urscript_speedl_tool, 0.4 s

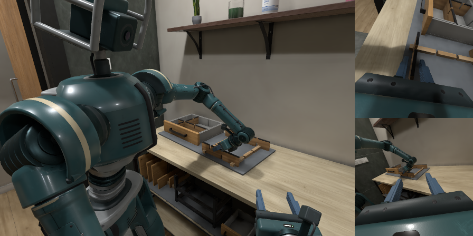R 222 363 399, 21 -1 98, 98 0 -21, 60. L 188 525 959, -51 61 60, 76 0 65, 28. Base. Camera 1411, -2 34 94, 100 5 0

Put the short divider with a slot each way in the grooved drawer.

speedl(in_tool([0.000, 0.000, 0.000, 0.00, 0.00, 0.00]), a=5) # right
rq_move(115) # right
speedl(in_tool([-0.008, -0.001, 0.007, 0.00, 0.00, 0.00]), a=5) # left
rq_move(189) # left
set_base([0.000, 0.000, 0.000])
